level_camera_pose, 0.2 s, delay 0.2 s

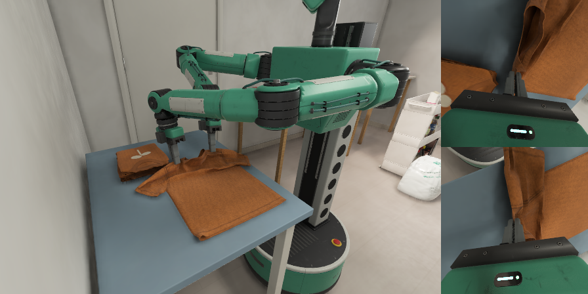R -31 381 759, 6 96 -27, 36 -27 -89, 3. L -155 379 663, 14 98 -13, 65 -19 -73, 3. Base. Camera 433, 0 44 90, 100 0 0
R492595440506596473536473411003 L461595416514598487565481427003 B500500500

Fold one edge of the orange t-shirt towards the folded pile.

R494590436506596473537473411003 L463590413513598489565483426003
